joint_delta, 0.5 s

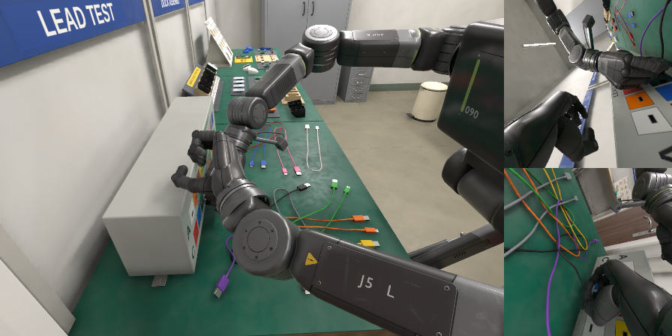R joints 97 17 -110 68 110 -28 -57, 643 15 25, 47 0 -88, 0 100 0, 0, tips 18 42 107, 19 53 108, 6 46 62, -10 43 55, -22 42 51. L joints 85 43 -91 79 30 30 -20, 676 92 201, 90 -42 -6, 39 87 -32, 9, tips 18 -30 107, 18 -64 108, 6 -44 74, -10 -41 66, -21 -39 59. Torso joints 221. Base. Camera 570 463 431, -2 -83 -56, -100 4 -2

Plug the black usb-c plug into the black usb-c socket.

R508505490517488510521501t506530472i507472473m500500500r500501500l500500500 L500501500501500499500499t500499500i500501499m500500500r500500500l500500500 B500500500
